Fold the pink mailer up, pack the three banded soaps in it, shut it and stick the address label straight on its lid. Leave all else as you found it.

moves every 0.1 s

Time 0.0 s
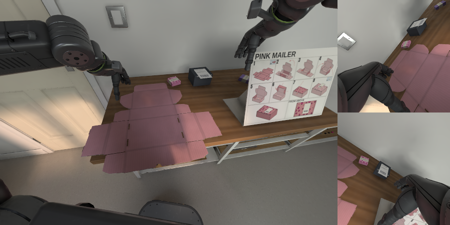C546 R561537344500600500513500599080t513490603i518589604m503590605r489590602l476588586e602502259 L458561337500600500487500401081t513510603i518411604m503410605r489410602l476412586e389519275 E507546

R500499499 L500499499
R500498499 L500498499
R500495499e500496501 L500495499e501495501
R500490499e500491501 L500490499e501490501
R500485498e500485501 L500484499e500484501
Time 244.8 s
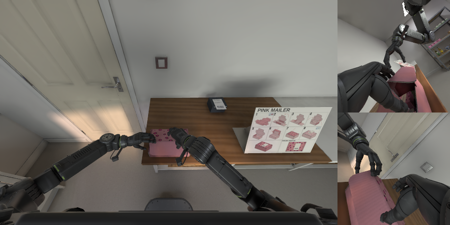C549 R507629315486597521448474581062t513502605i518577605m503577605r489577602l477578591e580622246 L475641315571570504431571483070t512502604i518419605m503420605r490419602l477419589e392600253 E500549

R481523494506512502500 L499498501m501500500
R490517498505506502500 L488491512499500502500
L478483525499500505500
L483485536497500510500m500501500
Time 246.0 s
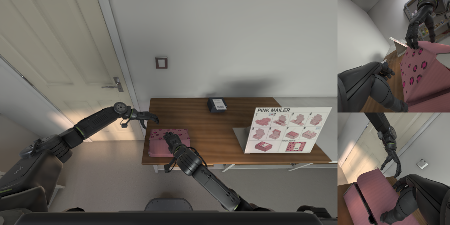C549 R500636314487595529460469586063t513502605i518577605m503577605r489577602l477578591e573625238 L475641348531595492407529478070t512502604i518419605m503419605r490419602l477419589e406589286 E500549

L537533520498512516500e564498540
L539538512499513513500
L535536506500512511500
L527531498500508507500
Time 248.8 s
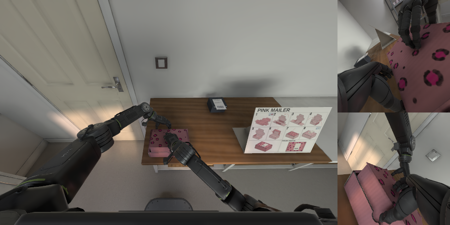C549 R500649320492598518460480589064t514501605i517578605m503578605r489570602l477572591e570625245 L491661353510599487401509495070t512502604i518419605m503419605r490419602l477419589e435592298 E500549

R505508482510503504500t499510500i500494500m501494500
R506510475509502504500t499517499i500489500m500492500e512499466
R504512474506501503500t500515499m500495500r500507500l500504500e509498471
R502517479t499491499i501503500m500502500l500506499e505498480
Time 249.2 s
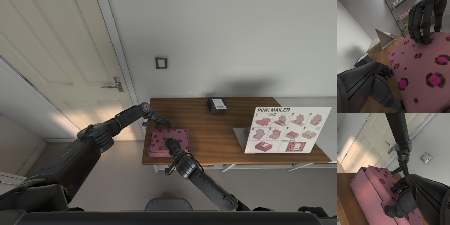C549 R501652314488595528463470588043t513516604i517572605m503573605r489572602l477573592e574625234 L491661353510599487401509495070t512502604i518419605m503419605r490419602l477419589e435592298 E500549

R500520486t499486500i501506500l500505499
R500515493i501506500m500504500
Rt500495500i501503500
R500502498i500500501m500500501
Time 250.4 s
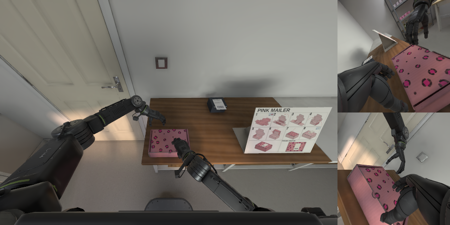C549 R513646311488596527462471588062t512502604i518577605m504576605r489577602l477578591e584622231 L480645351509599487400509495070t512502604i518419605m503419605r490419602l477419589e420585297 E500549

R558484506497497499500 L448473468
R559485507497497499500 L448481463
R559486507497497498500 L448486459
R559486507497497498500 L448489457
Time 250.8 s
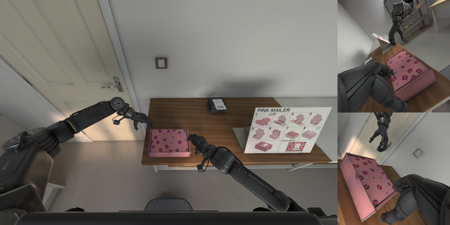C549 R534641314489597523458475587062t512502604i518577605m504576605r489577602l477578591e604609234 L462638338509599488401509495070t512502604i518419605m503419605r490419602l477419589e399581285 E500549

R559486507498497498500e551442506 L448490457e456483459
R559486507498498498500e547436505 L448491457
R559486506497498498500 L448491456
R559486506497498499500 L448490456
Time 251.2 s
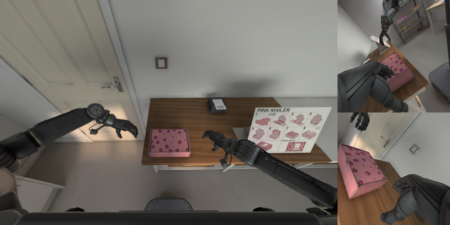C549 R556636316490598519454479586062t512502604i518577605m504576605r489577602l477578591e621587236 L443634323509599488401509495070t512502604i518419605m503419605r490419602l477419589e384574270 E500549

R559486507497497499500 L448490456
R558486507497497499500 L448490457
R555486507497498498500 L451491460
R539490504 L465494472
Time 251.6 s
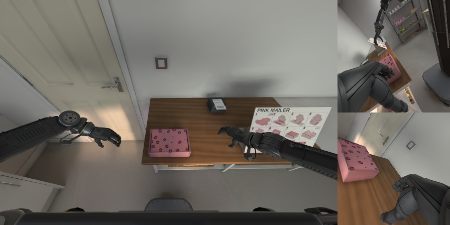C549 R576632319491598515451482586062t512502604i518577605m504576605r489577602l477578591e630559239 L426631309510599487401509495070t512502604i518419605m503419605r490419602l477419589e375565253 E500549

L482497485
R506499500
hold
hold
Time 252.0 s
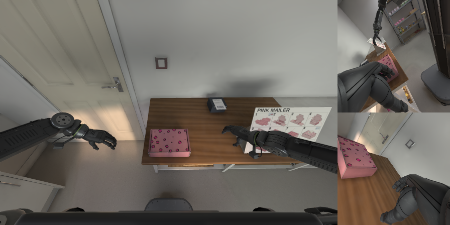C549 R579631319491599515451483586062t512502604i518577605m504576605r489577602l477578591e630553240 L423631307510599487401509495070t512502604i518419605m503419605r490419602l477419589e373562250 E500549

hold
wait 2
R499499498
R499499497 L500500499
hold
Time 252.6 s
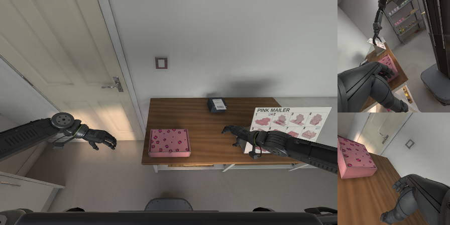C549 R578631319491599515451483586062t512502604i518577605m504576605r489577602l477578591e630553240 L423631307510599487401509495070t512502604i518419605m503419605r490419602l477419589e373562250 E500549

R500499498
hold
hold
hold
B500497497
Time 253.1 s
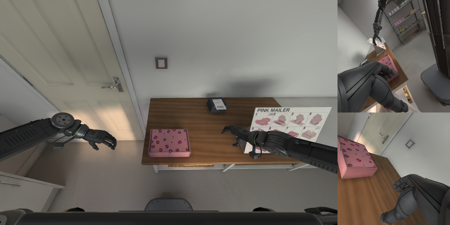C549 R578631319492599515451483586062t512502604i518577605m504576605r489577602l477578591e630553240 L423631307510599487401509495070t512502604i518419605m503419605r490419602l477419589e373562250 E500549

B501487489
B501473479
B501460470
L508497499 B501452463
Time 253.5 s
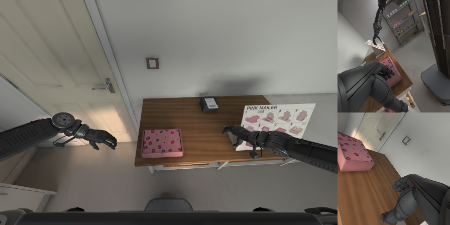C549 R580630319492599515451483586062t512502604i518577605m504576605r489577602l477578591e633552240 L425631307510599487401510495070t512502604i518419605m503419605r490419602l477419589e377562250 E500549

B501448459
B501448459
B502453463
B501462469
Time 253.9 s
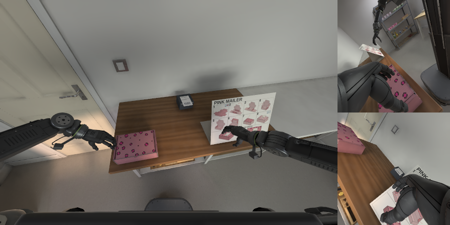C549 R578631319491598515451483586062t512502604i518577605m504576605r489577602l477578591e628553240 L422630306509599486400508495070t512502604i518419605m503419605r490419602l477419589e371562249 E500549

B501474479
B501487490
B502491491
B505483479
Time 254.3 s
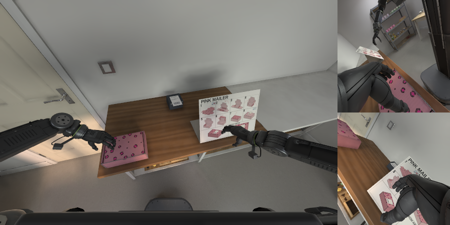C549 R577631319491598515451483586062t512502604i518577605m504576605r489577602l477578591e629553240 L422630307509599487400509495070t512502604i518419605m503419605r490419602l477419589e372562250 E500549

B509469463
B511457451
B512451445
B512450444
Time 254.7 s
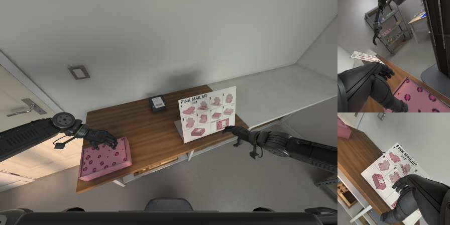C549 R580631319492599515451483586062t512502604i518577605m504576605r489577602l477578591e636552238 L425631307510599486401509495070t512502604i518419605m503419605r490419602l477419589e380563254 E500549

B512456450
B509466461
B505480476
hold
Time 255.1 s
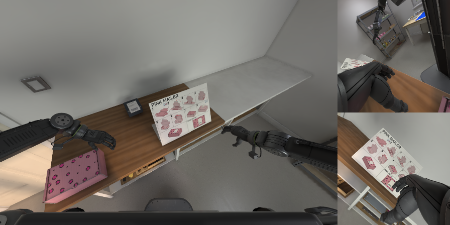C549 R577631319491598515451483586062t512502604i518577605m504576605r489577602l477578591e627553240 L422630306509599486400508495070t512502604i518419605m503419605r490419602l477419589e370562248 E500549

hold
hold
hold
hold
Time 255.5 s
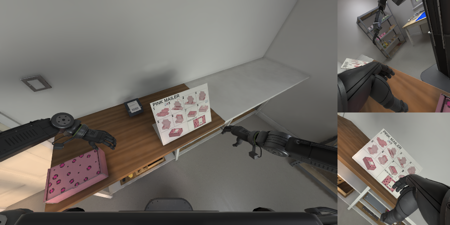C549 R579630319492599515451483586062t512502604i518577605m504576605r489577602l477578591e631553241 L424631307510599486401509495070t512502604i518419605m503419605r490419602l477419589e375562250 E500549

hold
hold
hold
hold
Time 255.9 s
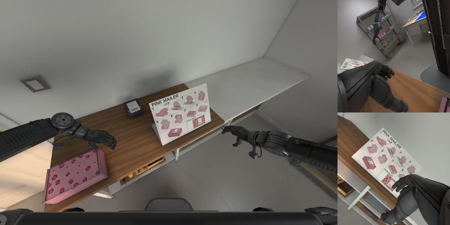C549 R578631319491599515451483586062t512502604i518577605m504576605r489577602l477578591e629553240 L423631307509599487401509495070t512502604i518419605m503419605r490419602l477419589e373562250 E500549

L500502511503493498500t500495500i500504500m500504500r500504500l500504502
L503505523506486496500t500489500i500510500m500510500r500510500l500509502
L504507531508482494500t500489500i500511500m500512500r500511500l500510502
L504507533509480494500t500494500i500503500m500501500r500506500l500504501
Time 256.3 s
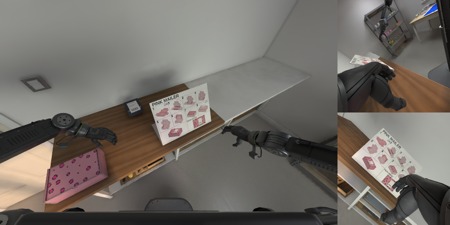C549 R578631319492599515451483586062t512502604i518577605m504576605r489577602l477578591e630553240 L424632313515599493402514483052t513493604i518428605m503428605r490428602l477428592e374564251 E500549

L503507533509480494500t500499500i500501500m500501500r500501500l500502500
L503507532509480494500t500498500i500502500m500502500r500502500
L503507532509480494500t501489499i500507499m500506499
L504508533509480494500t500499500i500502500m500503500
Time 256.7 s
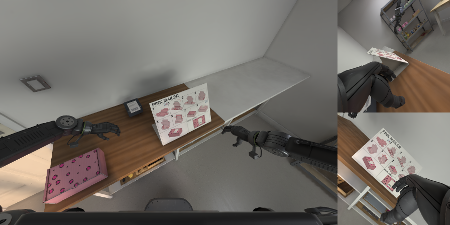C549 R578631319492599515451483586062t512502604i518577605m504576605r489577602l477578591e630553240 L426635326522597508411523462044t513488604i518432605m503431605r490431602l477430592e375567252 E500549

L505508533510479493500
L505508533510479493500
L504509533509479494500
L504510533509480494500
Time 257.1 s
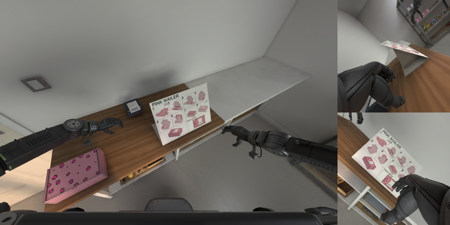C549 R578631319492599515451483586062t512502604i518577605m504576605r489577602l477578591e630553240 L427638339526594524425535444045t513490604i518432605m503432605r490431602l477430592e377573254 E500549

L504512534509480494500
L505515535510480494500e517538505
L505518536509479494500e523545504
L504519536509479494500
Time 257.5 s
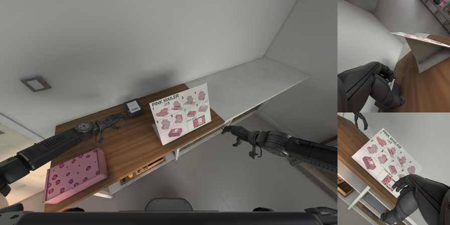C549 R578631319492599515451483586062t512502604i518577605m504576605r489577602l477578591e630553240 L429643352526588540443547433045t513490604i518432605m503432605r490431602l477430592e382585256 E500549

L504520536509479494500
L504521536509479494500
L505521536509479494500
L505521536509479495500
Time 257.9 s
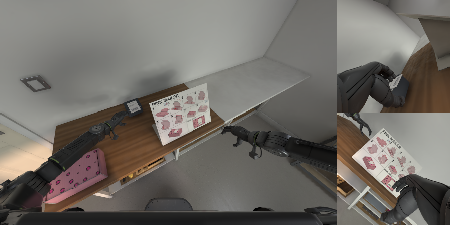C549 R578631319492599515451483586062t512502604i518577605m504576605r489577602l477578591e630553240 L430650366521581554465558426045t513490604i518432605m503432605r490431602l477430592e395602258 E500549

L504521536509478495500
L504520534508479495500
L504517521505485496500
hold
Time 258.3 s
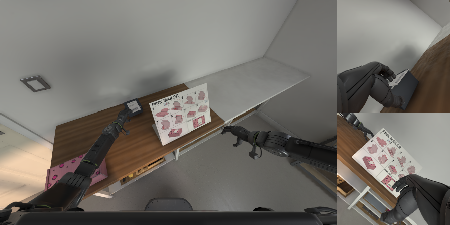C549 R578631319492599515451483586062t512502604i518577605m504576605r489577602l477578591e630553240 L431656378513575565484566426045t513490604i518432605m503432605r490431602l477430592e419617263 E500549

hold
hold
hold
hold
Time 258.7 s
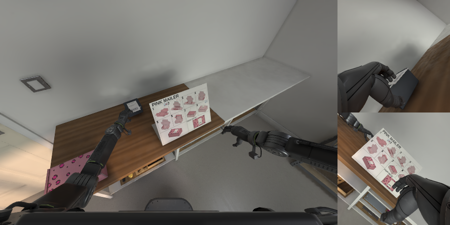C549 R578631319491599515451483586062t512502604i518577605m504576605r489577602l477578591e630553240 L432658379511574566488567427045t513490604i518432605m503432605r490431602l477430592e422618263 E500549

hold
L500499500
L500499500
hold
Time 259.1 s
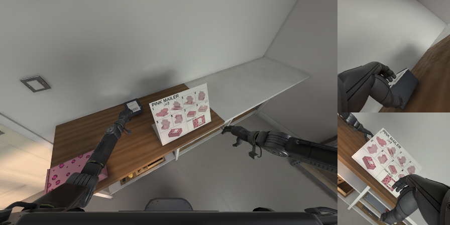C549 R578631319491599515451483586062t512502604i518577605m504576605r489577602l477578591e629553240 L432658379511574566488567427045t513490604i518432605m503432605r490431602l477430592e422618263 E500549

hold
L503499515t500498500i500503500m500502500r500503500l500502500
L506500529t500496500i500502500m500501500
L508500535t501489499i500506499m500503499
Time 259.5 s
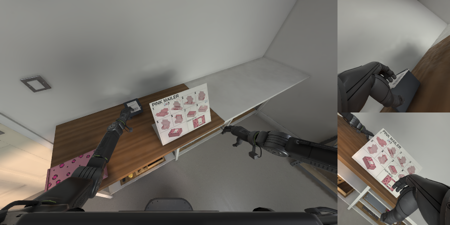C549 R578631319492599515451483586062t512502604i518577605m504576605r489577602l477578591e630553240 L433658386511574566488567427041t513487604i518434605m503433605r490434602l477431592e426617269 E500549

L507500530t500498500i500502500m500501500
L504499518t500502500i500499500
hold
Li500499500
